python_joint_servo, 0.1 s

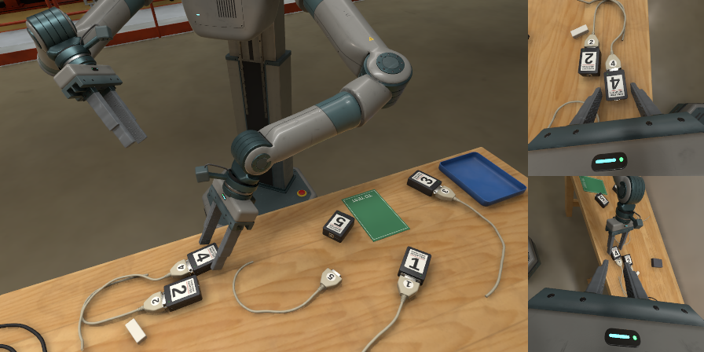R joints 63 14 -52 94 -109 79 -49, 662 110 261, 16 65 -74, 88 25 41, 36. L joints 54 49 -67 90 -114 54 1, 714 289 29, 40 -30 -87, -60 -80 -1, 68. Torso joints 756. Camera 1059 636 645, -66 -37 -65, -43 90 -7
right.servo_j([1.108, 0.236, -0.901, 1.637, -1.908, 1.375, -0.854])
right.gripper.move(0.036)
left.servo_j([0.942, 0.856, -1.176, 1.573, -1.987, 0.946, 0.017])
left.gripper.move(0.068)
torso.move(0.756)

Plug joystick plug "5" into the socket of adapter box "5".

right.servo_j([1.108, 0.236, -0.901, 1.638, -1.909, 1.375, -0.853])
left.servo_j([0.959, 0.924, -1.154, 1.657, -1.973, 0.978, 0.047])
left.gripper.move(0.062)
